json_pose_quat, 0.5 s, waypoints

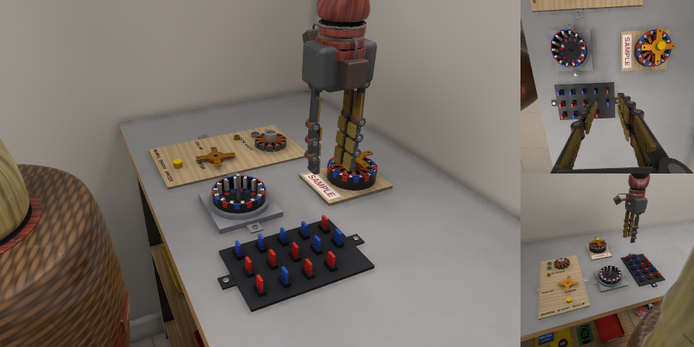R 534 90 147, 0 0 -100, 97 26 0, 43. Camera 335 -479 471, 13 85 -51, 99 -16 -1
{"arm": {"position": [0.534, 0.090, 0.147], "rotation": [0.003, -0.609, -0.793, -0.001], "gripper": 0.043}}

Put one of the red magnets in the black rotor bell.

{"arm": {"position": [0.535, 0.091, 0.062], "rotation": [0.002, -0.606, -0.795, -0.002], "gripper": 0.014}}
